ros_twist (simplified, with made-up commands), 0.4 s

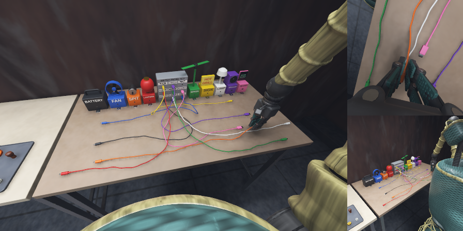R 503 -538 55, 0 0 -100, 100 10 0, 11. Base. Head -13 44. Camera 129 -19 589, 70 -16 -70, -22 -98 0

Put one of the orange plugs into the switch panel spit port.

twist: {linear: {x: 0.095, y: 0.079, z: 0.108}, angular: {x: -0.02, y: 0.00, z: 0.69}}
gripper: {position: 0.000}
cmd_vel: {linear: {x: 0.000, y: 0.000}, angular: {z: 0.000}}
head: {pan: 0.00, tilt: 0.00}
